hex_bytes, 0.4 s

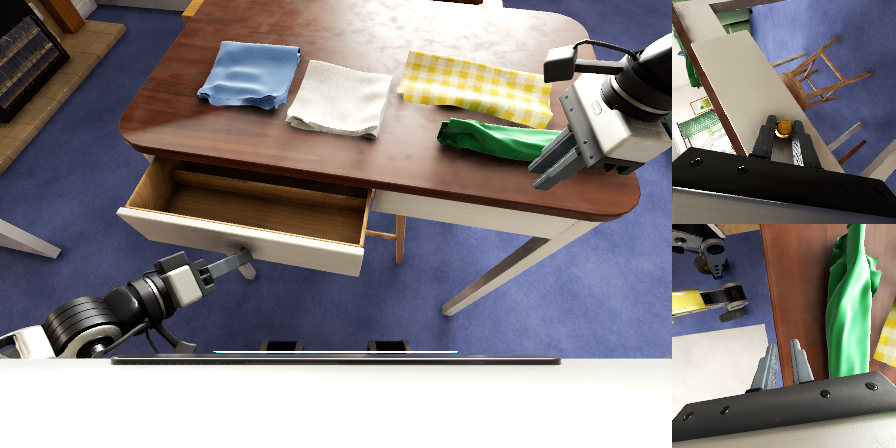R 280 333 255, -14 99 0, 8 1 100, 18. L -158 469 185, 64 47 61, -66 74 12, 23. Base. Head 0 62. Camera 1186, 0 88 47, 100 0 0

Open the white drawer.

800800800800800800D68985802676800800800DED800800800800800
